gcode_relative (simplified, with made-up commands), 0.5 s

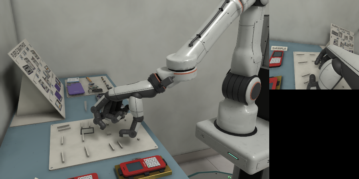R 619 1 36, 39 7 -92, 68 -69 24, 25, tips 23 34 155, 23 100 157, 9 62 106, -14 57 94, -31 56 85. Base. Camera 829 577 394, -43 -84 -34, -89 46 -1

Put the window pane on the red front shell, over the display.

G91 G1 X6.3 Y-35.1 Z-0.9 A3.2 B-0.7 C6.5 S25.5
